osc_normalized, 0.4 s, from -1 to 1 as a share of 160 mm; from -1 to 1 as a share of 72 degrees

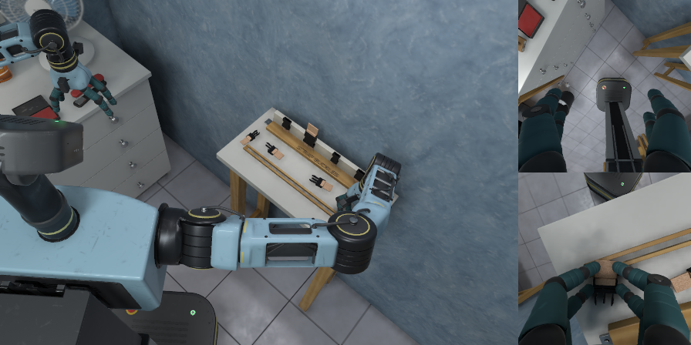R 304 -611 20, -12 15 -98, 84 54 -2, 15, tips 19 -13 129, 19 18 129, -19 23 131, -19 -23 131. L 443 117 268, 0 0 -100, 0 -100 0, 112, tips 19 66 131, 19 -66 131, -19 -66 131, -19 66 131. Base. Camera -208 -321 1043, 53 -2 -85, 5 -100 5

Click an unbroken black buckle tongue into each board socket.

[0.007, -0.001, 0.061, -0.006, -0.013, 0.020, 1.00, 0.000, 0.048, -0.035, 0.000, -0.069, -0.053, 0.000, -0.069, -0.070, 0.000, 0.071, -0.077, 0.000, 0.000, 0.000, 0.000, 0.000, 0.000, -1.00, 0.000, 0.000, 0.000, 0.000, 0.000, 0.000, 0.000, 0.000, 0.000, 0.000, 0.000, 0.000, 0.000, 0.000, 0.000]
